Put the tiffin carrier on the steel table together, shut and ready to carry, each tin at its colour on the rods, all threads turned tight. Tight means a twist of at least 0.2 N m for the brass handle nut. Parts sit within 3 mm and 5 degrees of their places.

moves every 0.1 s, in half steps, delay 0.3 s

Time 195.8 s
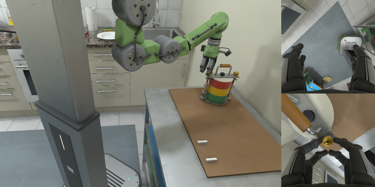C534 R592609472500600500455500411027t518479647i518521647m482508642r482491643e528567434 L387608557500600500584500446126t518574647i518426647m482426647r482574647e407573488

R505500484500394500500m500506501r500495501e501496494
R505502486500414500500m500504501r500497501
R503502492500450500500r500498501
R500502498500482500500
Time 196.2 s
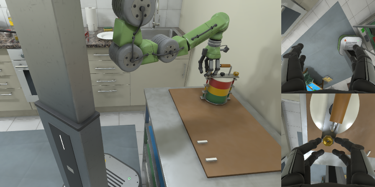C534 R592609468500600500539500408033t518475647i518525647m482520645r482480645e526566432 L387608557500600500584500446126t518574647i518426647m482426647r482574647e407573488

hold
hold
R500500498t500503500i500497500m500498500r500502500
Rt500506500i500495500m500496500r500505500
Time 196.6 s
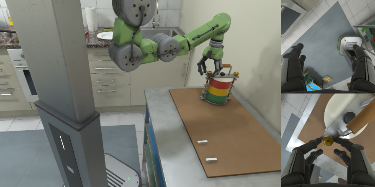C534 R592609467500600500572500431032t518476647i518524647m482524646r482477646e526564431 L387608557500600500584500446126t518574647i518426647m482426647r482574647e407573488

R498500498500502500500i500495500
Rt500506500i500495500m500496500r500505500
Rt500500499i500499500m500496500r500505500
R498502500500508500500m500496500
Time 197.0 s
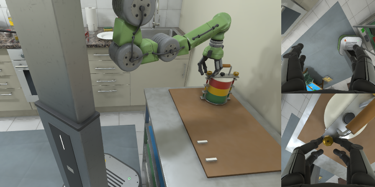C534 R592609467500600500572500431025t518480647i518521647m482521646r482480646e526564431 L387608557500600500584500446126t518574647i518426647m482426647r482574647e407573488

R496502504500536500500t500503499i500498499m500501500r500501500
R493504507500566500500t500507498i500492497m500496498r500505498
R493504511500592500500t500511497i500486495m500490496r500510495
R495502514500610500500t500512496i500483494m500487495r500513494
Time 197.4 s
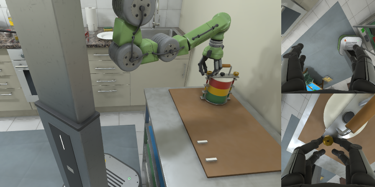C534 R592609467500600500568500427025t518480646i518521647m482517646r482484646e526564431 L387608557500600500584500446126t518574647i518426647m482426647r482574647e407573488

R499502516500618500500i500484495r500509496
R501502516500618500500i500485495e509508511
R505502514500618500500m500497499r500502500e509498511
R507502513500616500500e509496509
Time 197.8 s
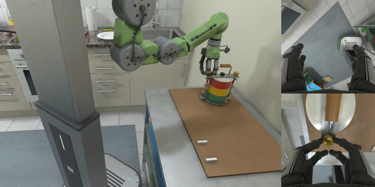C534 R591610470500600500493500400020t518482646i518519646m482508642r482494642e527569433 L387608557500600500584500446126t518574647i518426647m482426647r482574647e407573488

R509502511500606500500e511500509
R509502507500586500500e509498507
R504502502502550500500e504496502
R500502500502518500500
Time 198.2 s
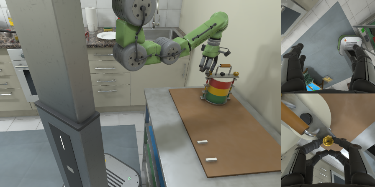C534 R593610474500600500422500437020t518482646i518519646m482508642r482494642e530569435 L387608557500600500584500446126t518574647i518426647m482426647r482574647e407573488

R498502498500504500500
hold
hold
Rt500509497i500489496m500498499
